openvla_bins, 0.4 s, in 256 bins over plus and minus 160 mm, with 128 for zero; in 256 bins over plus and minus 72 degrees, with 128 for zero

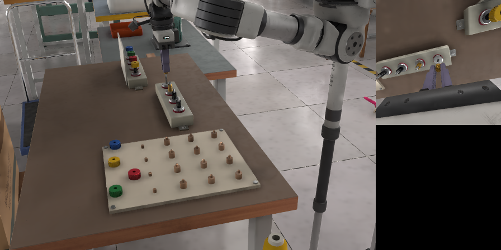R -68 -178 1308, 5 89 46, -22 -44 87, 12. Base. Camera 527, -4 -89 -46

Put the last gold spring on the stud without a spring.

128 134 131 128 128 128 20 128 128 128
